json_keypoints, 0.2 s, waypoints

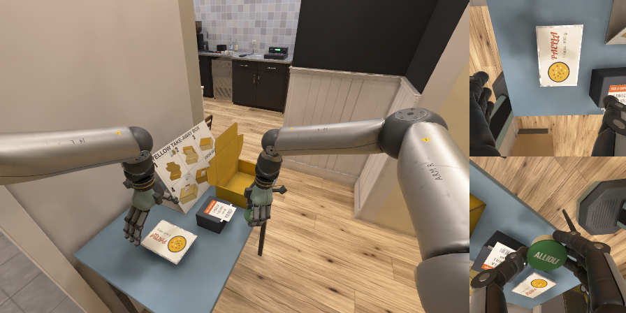R 568 -268 146, 0 18 -98, -100 3 0, 48, tips 0 -35 145, 23 16 146, 0 31 147, -23 27 147. L 626 52 201, 0 0 -100, 60 -80 0, 126, tips 0 88 138, 23 -85 139, 0 -85 139, -23 -85 139. Base. Camera 136 -33 733, 77 -29 -56, -35 -94 0
{"right": {"points": [567.8, -289.6, 264.4, 602.4, -269.3, 146.3, 534.3, -267.4, 146.3], "thumb": [0.0, -34.9, 144.6], "index": [23.0, 16.1, 146.4], "middle": [0.0, 31.0, 146.6], "ring": [-23.0, 27.3, 146.5]}, "left": {"points": [626.1, 52.4, 321.2, 669.8, -5.9, 201.1, 582.1, 110.9, 201.3], "thumb": [0.0, 87.5, 137.7], "index": [23.0, -85.2, 139.4], "middle": [0.0, -85.2, 139.4], "ring": [-23.0, -85.2, 139.4]}, "base": [0.0, 0.0, 0.000]}

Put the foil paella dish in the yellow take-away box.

{"right": {"points": [567.9, -288.9, 264.0, 595.1, -268.7, 145.9, 541.7, -267.2, 145.9], "thumb": [0.0, -26.8, 143.5], "index": [23.0, 12.3, 145.4], "middle": [0.0, 27.2, 146.1], "ring": [-23.0, 21.2, 145.4]}, "left": {"points": [659.0, 52.5, 285.3, 707.5, -2.9, 165.6, 611.9, 107.6, 164.9], "thumb": [0.0, 85.8, 138.4], "index": [23.0, -84.7, 139.6], "middle": [0.0, -84.8, 139.6], "ring": [-23.0, -84.8, 139.6]}}
